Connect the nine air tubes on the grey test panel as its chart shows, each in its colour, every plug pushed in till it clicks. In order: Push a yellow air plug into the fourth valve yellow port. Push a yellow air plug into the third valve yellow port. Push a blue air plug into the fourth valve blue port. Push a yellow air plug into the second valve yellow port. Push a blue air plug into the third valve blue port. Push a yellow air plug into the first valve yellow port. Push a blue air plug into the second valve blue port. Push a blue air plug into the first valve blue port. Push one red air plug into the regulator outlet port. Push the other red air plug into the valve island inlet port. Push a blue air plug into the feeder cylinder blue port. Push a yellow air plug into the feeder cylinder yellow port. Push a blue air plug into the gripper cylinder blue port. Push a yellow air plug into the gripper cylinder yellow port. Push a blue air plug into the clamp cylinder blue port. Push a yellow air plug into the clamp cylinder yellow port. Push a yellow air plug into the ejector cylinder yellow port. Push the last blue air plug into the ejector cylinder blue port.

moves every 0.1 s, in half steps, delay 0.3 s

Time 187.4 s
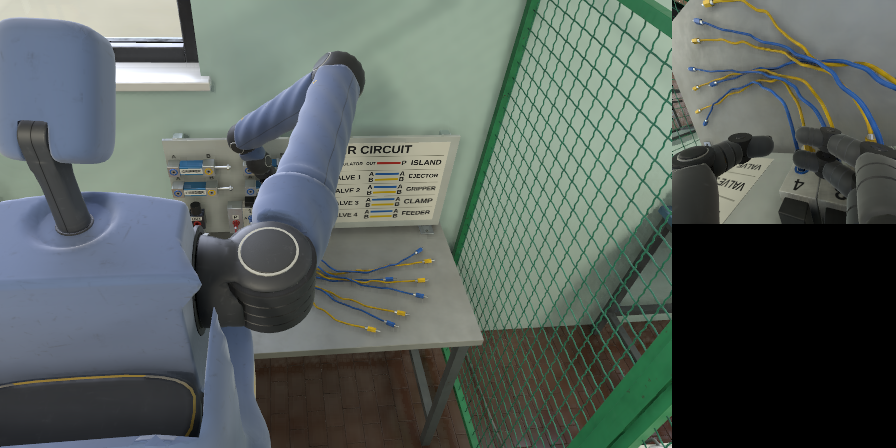C543 R486785560542591502411540522022t500477659i515522660m485522660e512632510

R598522502505516511500e616558456
R600524501505516511500e623576447
R600526501506516510500
R600524501508516510500
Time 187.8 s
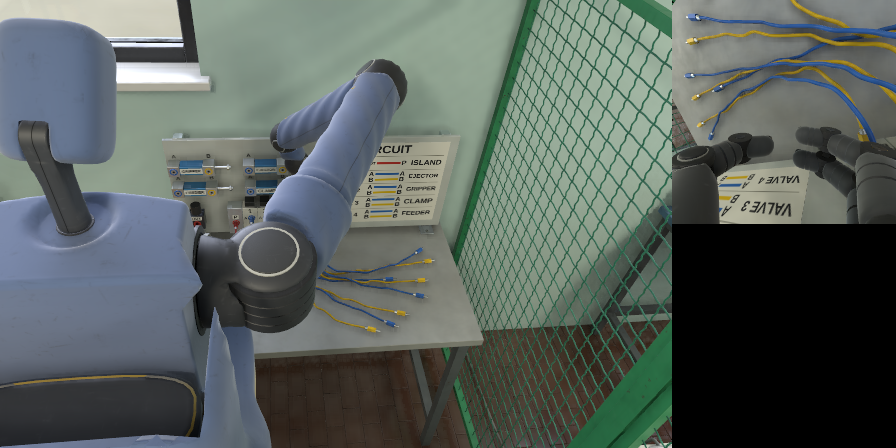C543 R509789562534594500412532534022t500477659i515522659m485522660e535634503

R597522503508514510500e589564439
R598522500508514510500e591578432
R603526498508516510500e569556443
R600524501508516510500e551534455
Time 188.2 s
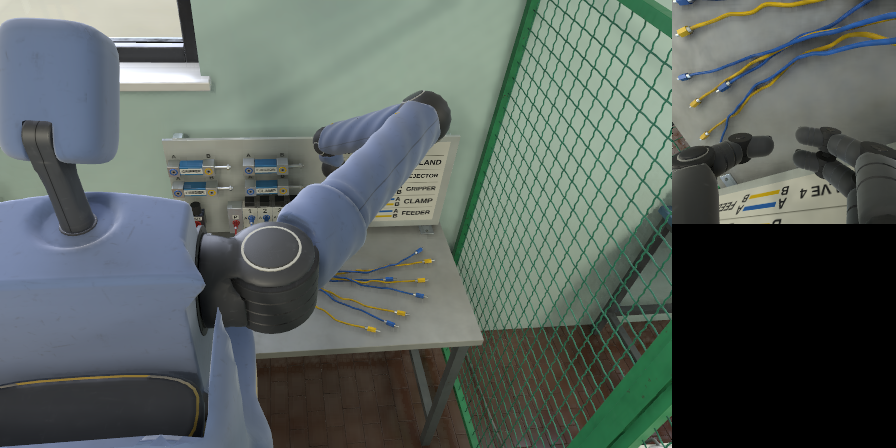C543 R532795563526597500414523547022t500477659i515522660m485522660e558645492

R598524502508516508500e538526462
R598524502509516507500e535524464
R598524500510514509500e533522465
R596522501510514509500
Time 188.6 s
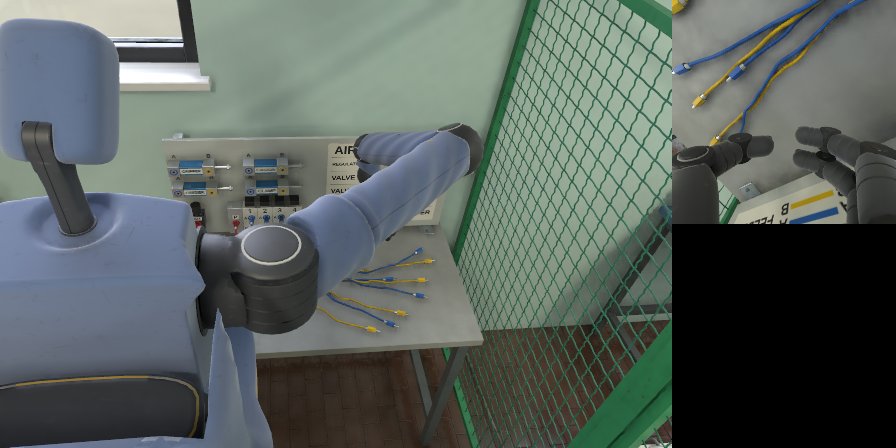C543 R555801564518598502419514557022t500477659i515522660m485522660e575657479

R590520502509514507500
R572516500509512505500
R549510499508508503500
R527504497504504500500
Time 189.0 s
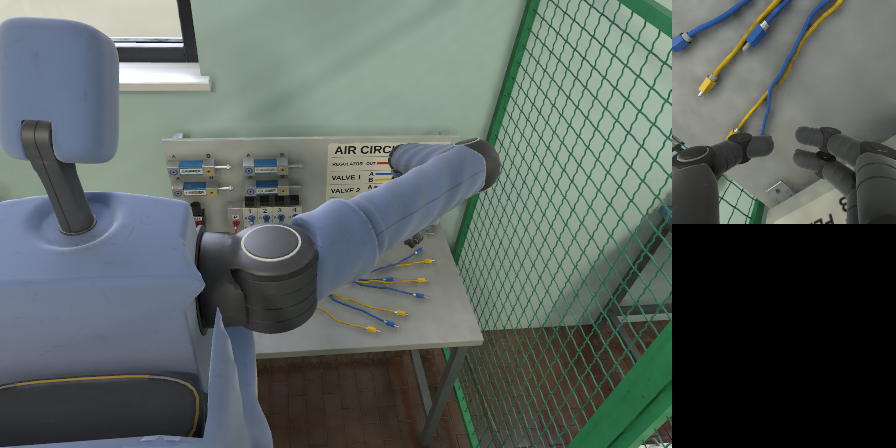C543 R577808566512599506426505567022t500477659i515522660m485522660e583660471

R510498498502502499500
hold
hold
hold
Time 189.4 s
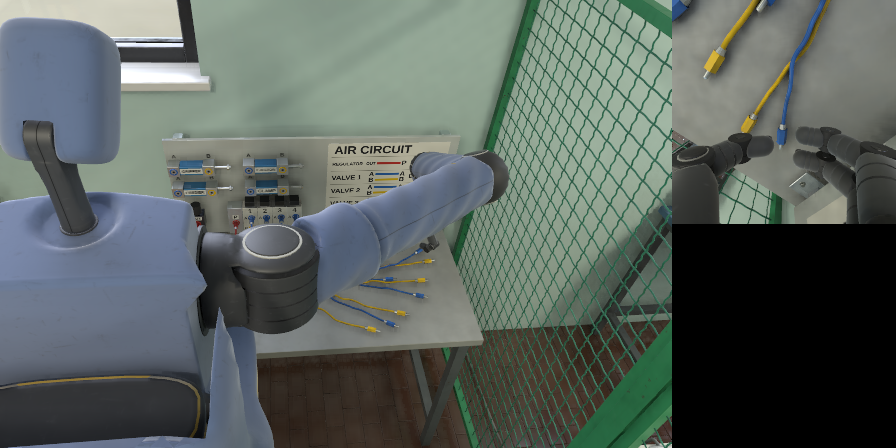C543 R590811566510599509431500572022t500477659i515522659m485522660e587664467

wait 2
R497494497
hold
R497494497
hold
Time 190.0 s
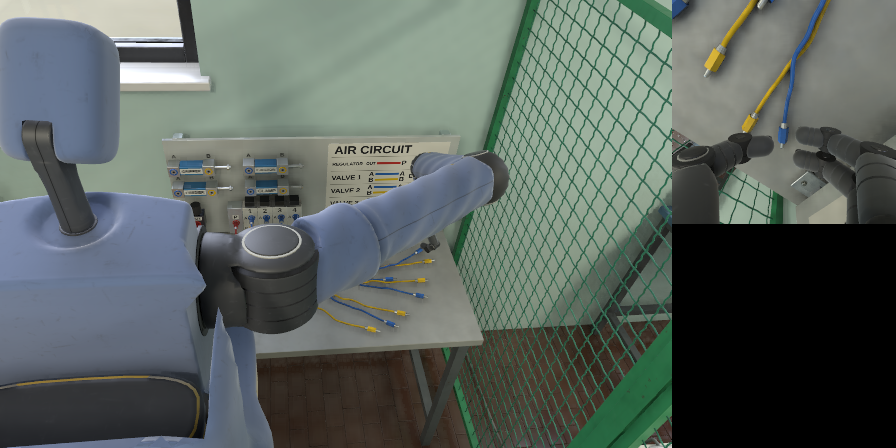C543 R590811566510599509431500572022t500477659i515522660m485522660e587664467

hold
R501508497
R501520497500498500500
R500528500
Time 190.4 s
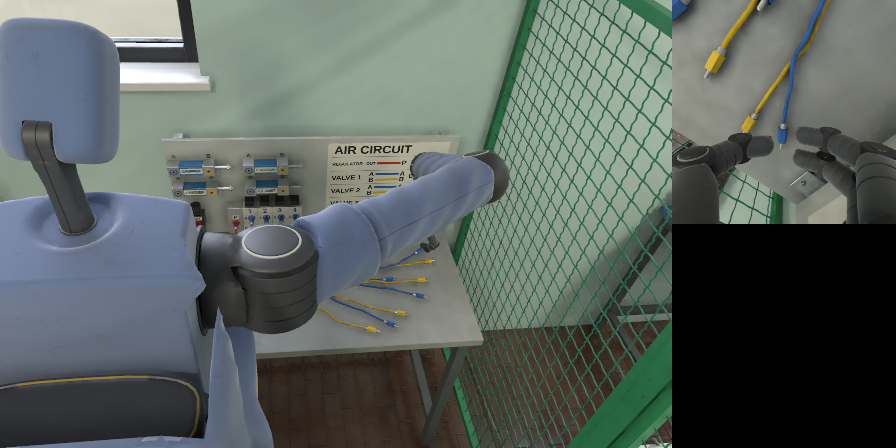C543 R590811566510599509431500572022t500477659i515522659m485522660e587664467

R501530502502498499500e477526518
R499528498
R500522496
R498520496
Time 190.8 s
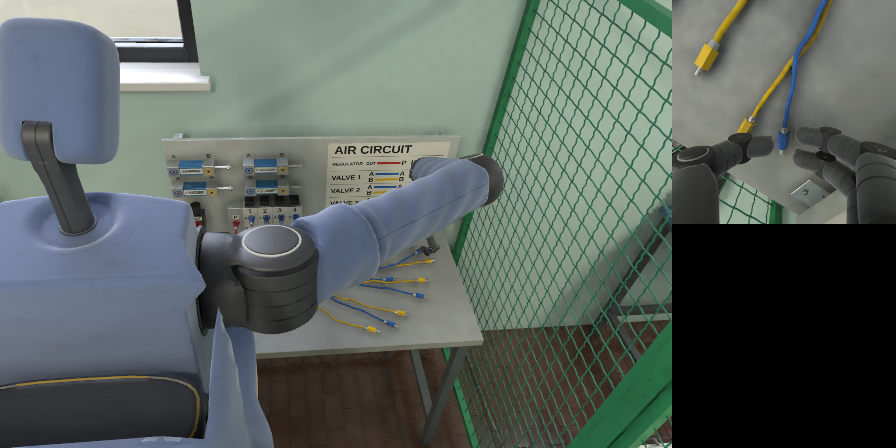C543 R590816567510599509430500572022t500477659i515522660m485522660e585667468

R497516499
R497516497
hold
hold
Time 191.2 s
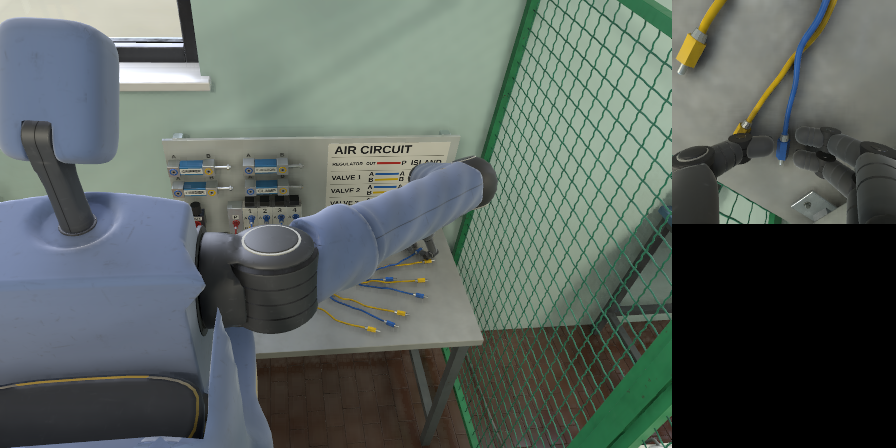C543 R590821567510599510430500571022t500477658i515522659m485522660e583670470

Rt500498502
hold
Rt500499501i500501503
hold
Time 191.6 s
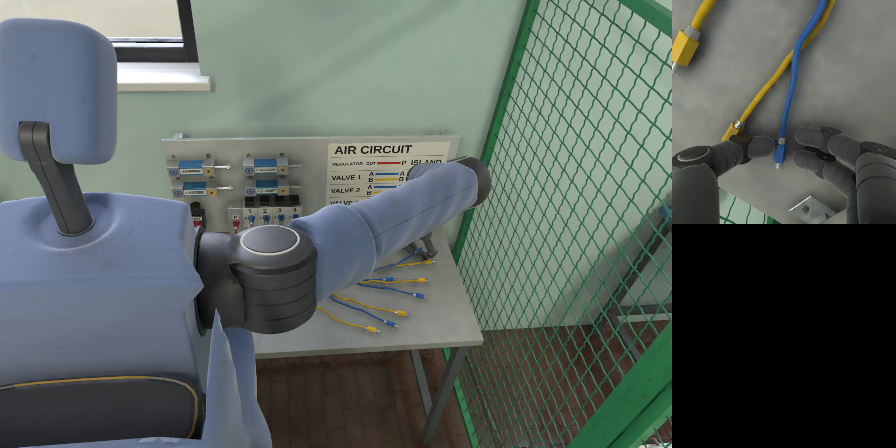C543 R590823568511599509430501571021t500478658i515521658m485522660e581671471

Ri500501504
Rt500504501i500497503m500495500
R498498490t500505500i500497502
R497494488i500496502m500495500
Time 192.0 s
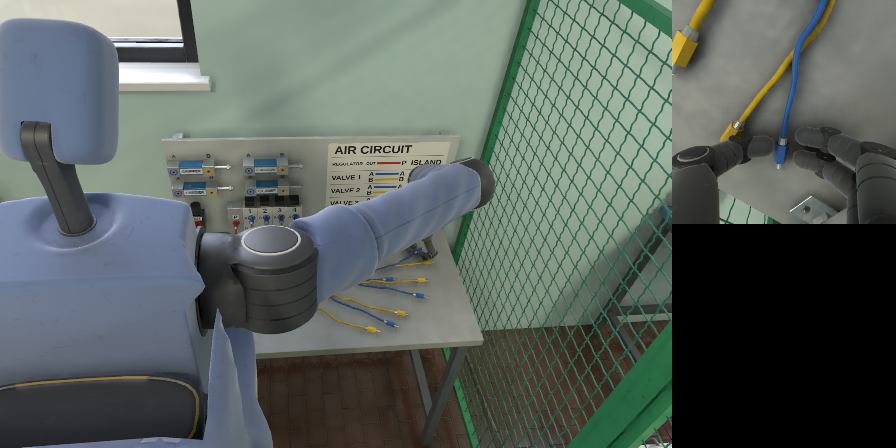C543 R590823567510599510430499571022t500477658i515522658m485522660e582671470

Rt500504500i500496501m500495500
Rt500503500i500495501m500495500
Rt500503500i500495500m500495500
Rt500499499i500495500m500499499
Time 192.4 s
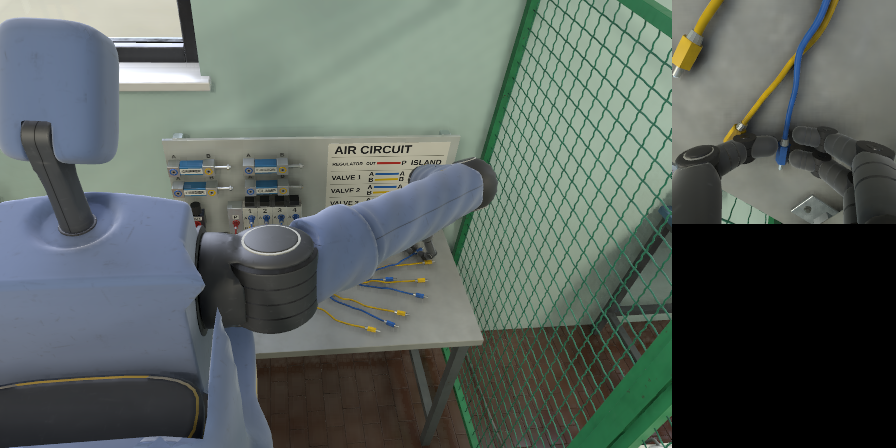C543 R590822566510599510430499572013t500482659i515518660m485517660e583670469

Ri500495500
Ri500495500
Ri500495500
Ri500495500
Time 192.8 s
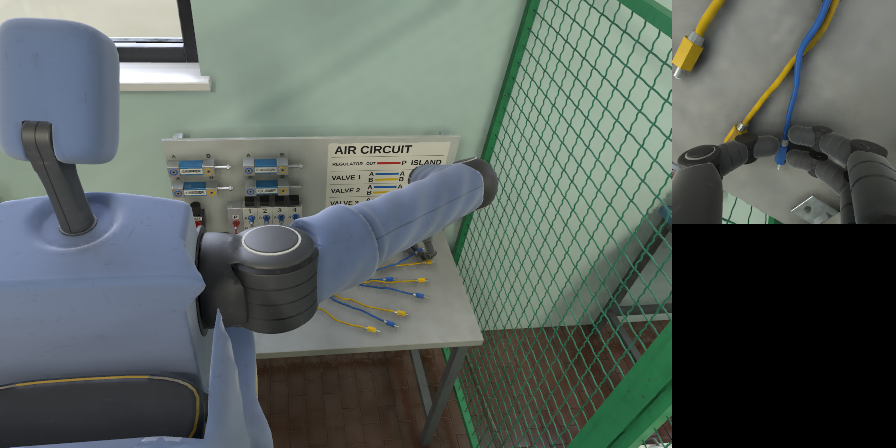C543 R590822566510599510430500571008t500483659i515513660m485513660e583670469

Ri500495500
Ri500495500
Ri500499499
Rt500509496i500494496m500494497
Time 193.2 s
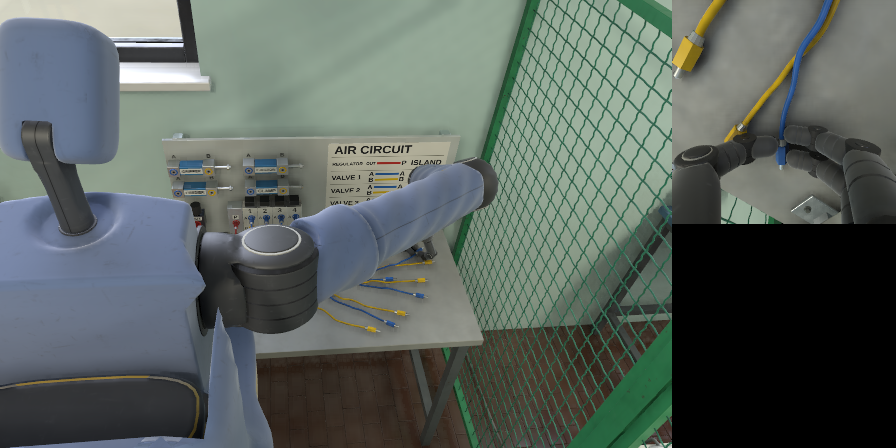C543 R590822566510599510430500571007t500481659i515508660m485514660e583670469

Rt500516492i500489493m500488494
Rt500519489i500485491m500485492
R497496497t500516491i500486492m500486493
Rt500512493i500489494m500488494
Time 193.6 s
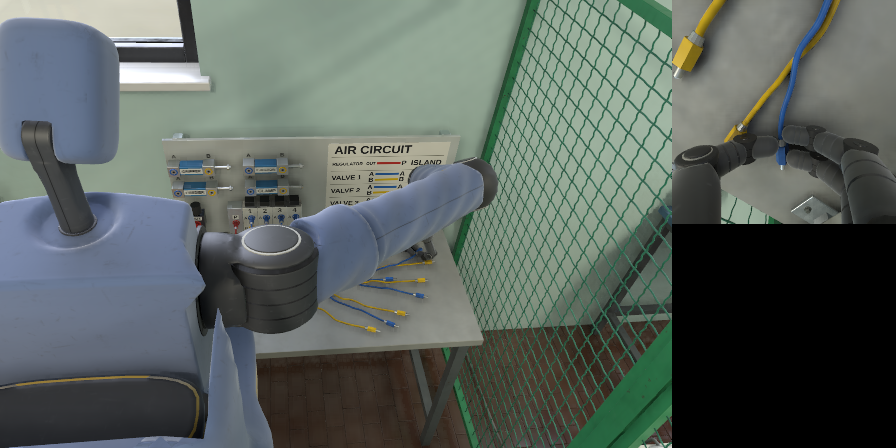C543 R590822566510599510430500571005t500483658i515507660m485514660e583670469

Rt500513493
R499482498m500487494
R499464498
R499444498
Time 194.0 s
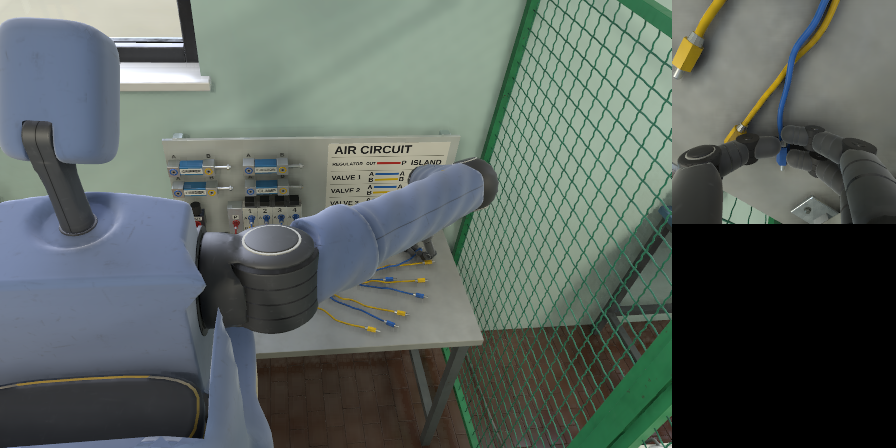C543 R590822566510599510430500571002t500485658i515506660m485514661e583670469

R499426498e512466497
R497418499t500515491i500487492m500486492e511460495
R497418497t500517490i500485491m500484491e511464495
R490420498498498501500t500518489i500484490m500483490
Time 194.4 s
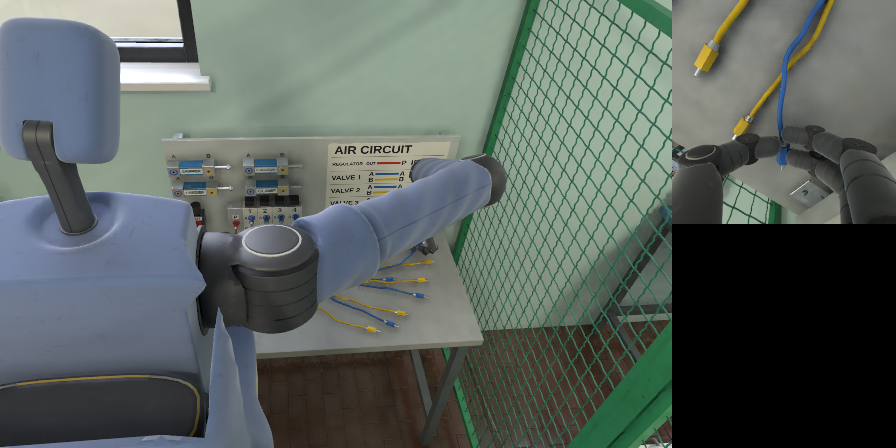C543 R590814566510599510430500571002t500485658i515506660m485514661e586666467

R481422495t500519488m500482490
R458430494498496501500
R435440490500492500500i500484490
R416456485499488498500e495482509
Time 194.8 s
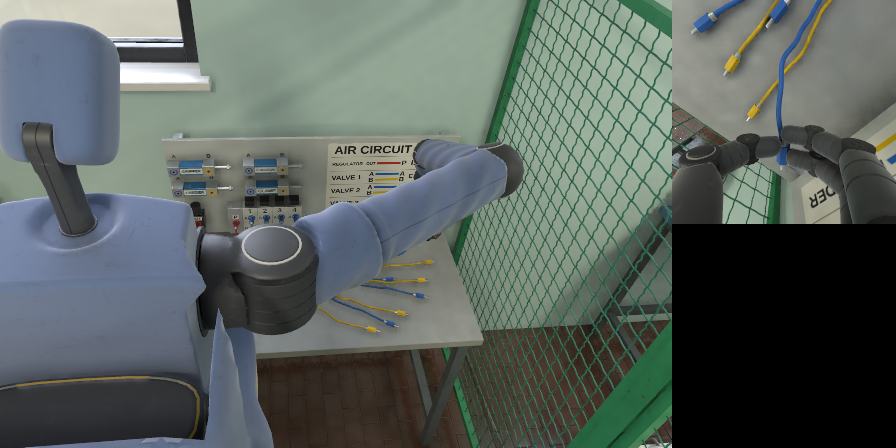C543 R589796566510599511429499571002t500485658i515506660m485514661e591656463

R402470483497486499500e487488516
R394480484498486501500e483496522
R395484481498486501500e481494523
R395482481498486501500t500516490i500486491m500484491
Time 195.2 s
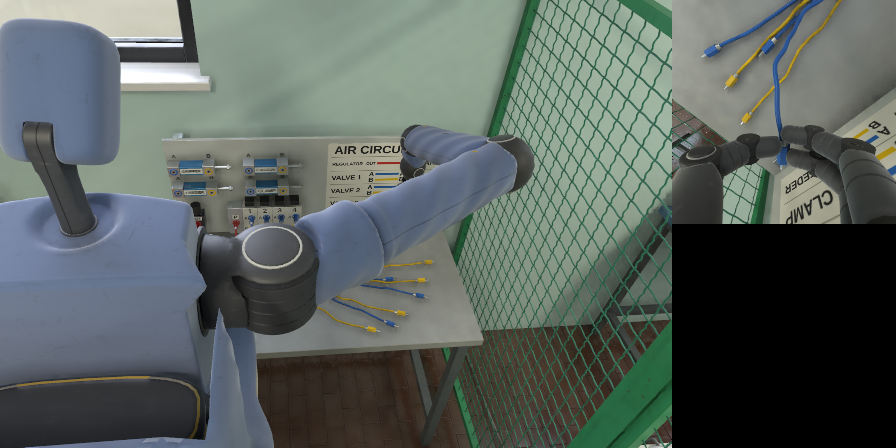C543 R573785563510599511424500565001t500485658i515505661m485514661e594649461

R395482483498486501500t500514491i500487492m500485492
R395484481499486503500t500514492i500488492m500486492
R396484480501486502500e474498530
R395482483500486500500t500515491i500487492e469492535
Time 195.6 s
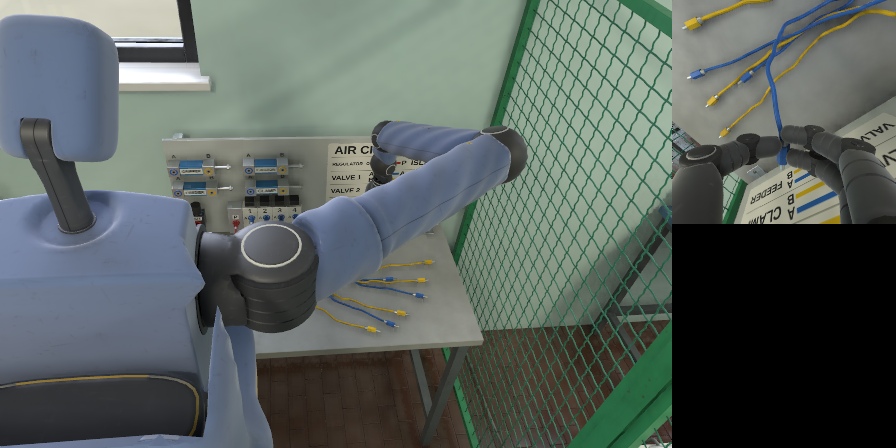C543 R550782559508599512418500557002t500485659i515505661m485514662e591647464

R394480484498486501500t500514491i500488492e467494535
R395482481498486501500t500515491i500487492e462500538
R395482483500486500500i500488492e462500538
R395484483500486500500e458502539
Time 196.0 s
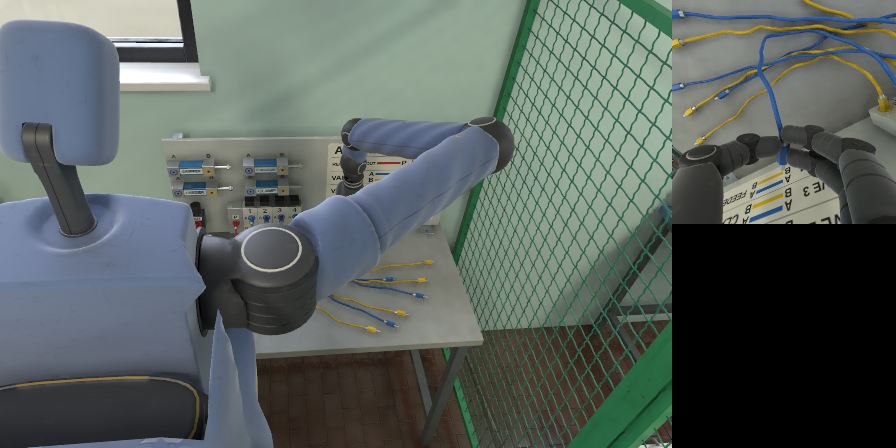C543 R527779556507599513412500547002t500485659i515506661m485514662e585646470

R395484481498486501500e457500542
R395482483498486501500e453498543
R395482481500486500500e449500543
R396482480500486500500e446500542
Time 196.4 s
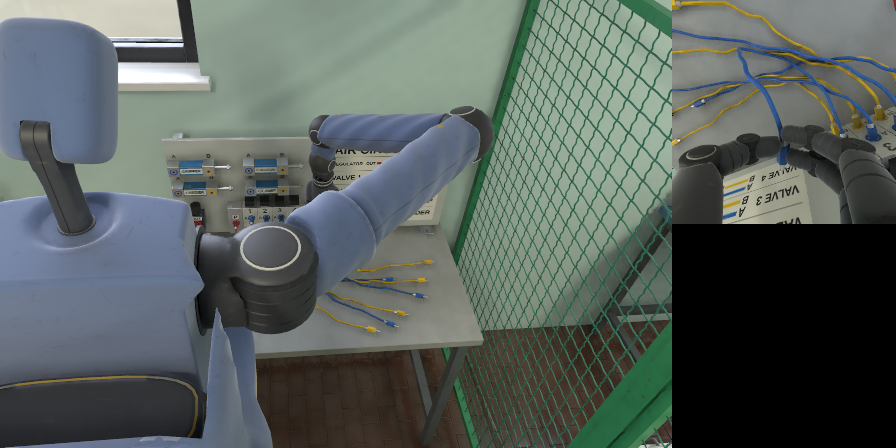C543 R504775552506599513407500537002t500485659i515506661m485514662e577645479

R397482482498486501500e442498542
R395484483498486501500e437496541
R393484482500486500500e436500540
R395482483500486500500e434502539
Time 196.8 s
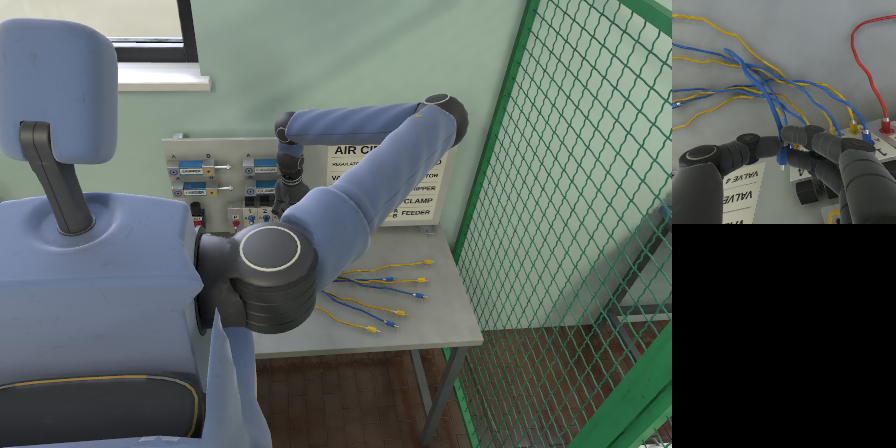C543 R480772548504599514404500527002t500485659i515506661m485514662e565644488

R395480483501486502500e431500537
R395482483501486502500e428500536
R397484482498486501500
R397484482498486501500
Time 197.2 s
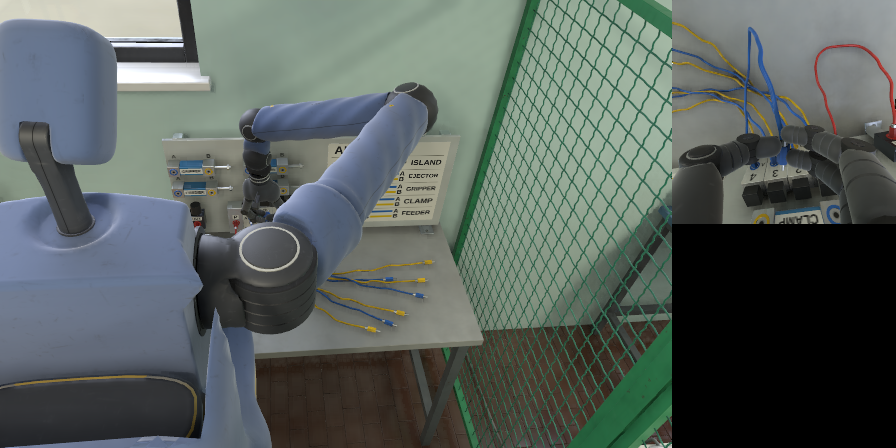C543 R457769544503599514401500516002t500485659i515506661m485514662e549642497

R397484482500486500500
R395484481500486500500e416492527
R395484481501486502500e415488525
R395480481500486500500
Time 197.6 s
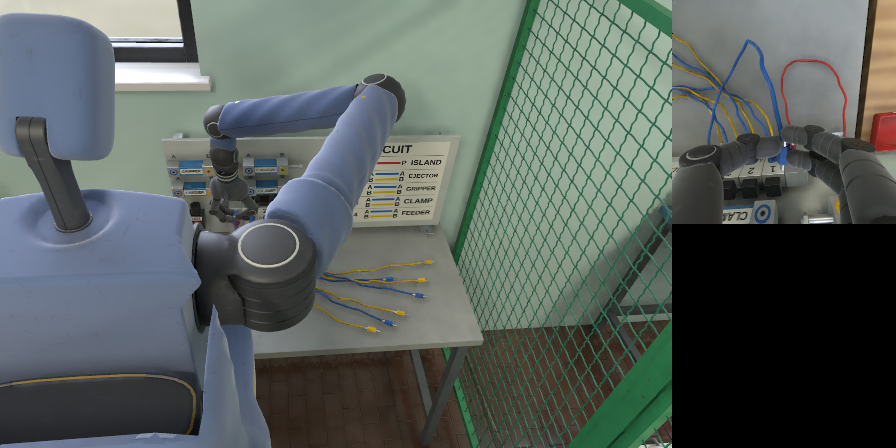C543 R434766540501599513400500506002t500485659i515506661m485514662e533642504

R395480483500486500500
R399488481500486500500
R401484485501486502500e416496511
R422500506503490501500e430500508
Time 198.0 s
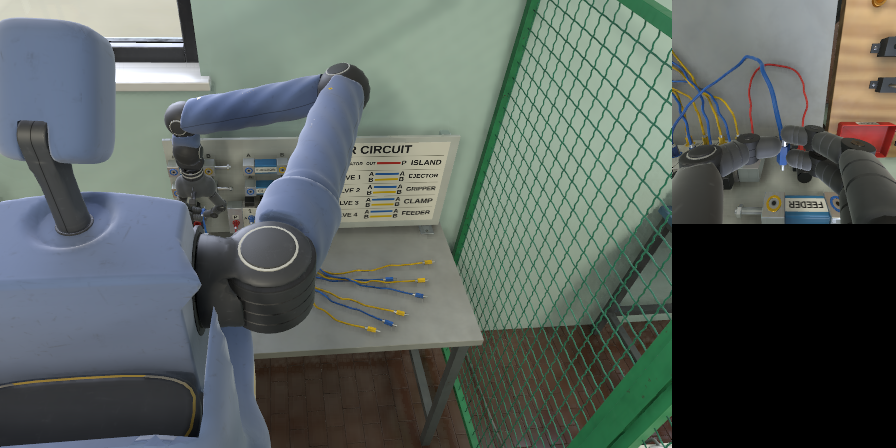C543 R410762537500599513400500495002t500485659i515506661m485514662e513639510

R455520532502494499500e457520505
R480522541i500487491m500485491e477524503
R493512540501500502500t500517489i500485490m500483490e492514501
R497500525t500519488i500484489m500482489
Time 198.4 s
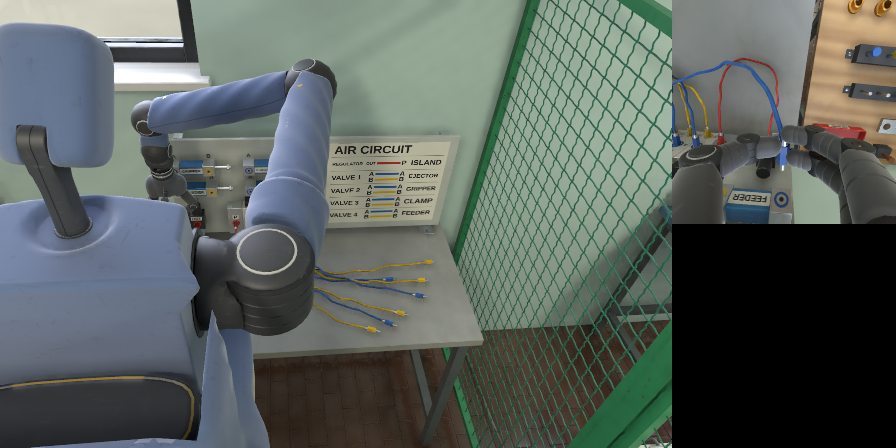C543 R392762536499599514401501486002t500485659i515506661m485514662e494639512

R498496505t500517489i500485490m500483490
Rt500514491i500488492m500486492
hold
hold
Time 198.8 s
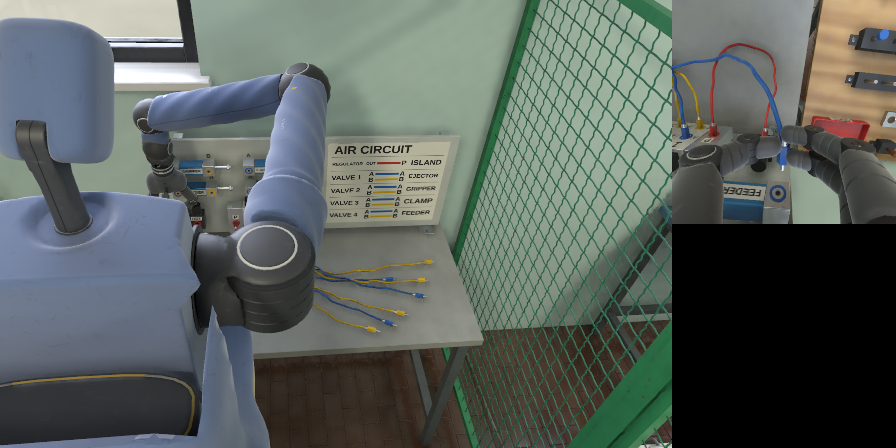C543 R390765544498599513401500485001t500486659i515505661m485514662e490642513

R497498514
R497498529497502499500
R495498535497504499500
R496498536
